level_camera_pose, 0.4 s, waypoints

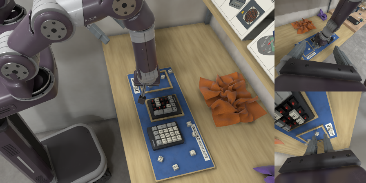R 39 748 613, 2 89 46, -100 0 4, 24. L -77 516 657, 71 53 -46, -54 -1 -84, 94. Base. Camera 1678, 0 79 61, 100 0 0
R510687403502589546400500504024 L481629414571553454446499416094 B500500500

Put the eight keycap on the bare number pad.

R499690413511590543403500525024
